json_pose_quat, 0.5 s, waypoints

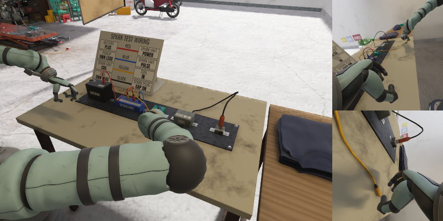R 526 -361 29, -21 -46 -86, 91 -42 0, 17, tips 13 19 91, 14 60 91, 5 36 62. L 421 166 121, -32 -41 -86, -78 62 -1, 16, tips 14 -19 91, 14 -60 92, 5 -37 62. Base. Camera 101 -575 572, 66 49 -57, 60 -80 1
{"right": {"position": [0.526, -0.361, 0.029], "rotation": [0.142, 0.813, 0.521, -0.218], "gripper": 0.017, "thumb": [0.013, 0.019, 0.091], "index": [0.014, 0.060, 0.091], "middle": [0.005, 0.036, 0.062]}, "left": {"position": [0.421, 0.166, 0.121], "rotation": [0.241, 0.419, -0.867, 0.119], "gripper": 0.016, "thumb": [0.014, -0.019, 0.091], "index": [0.014, -0.060, 0.092], "middle": [0.005, -0.037, 0.062]}, "base": [0.000, 0.000, 0.000]}

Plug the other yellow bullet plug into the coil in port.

{"right": {"position": [0.526, -0.361, 0.000], "thumb": [0.014, 0.019, 0.091]}, "left": {"rotation": [0.242, 0.418, -0.867, 0.119], "gripper": 0.017, "middle": [0.005, -0.036, 0.063]}}
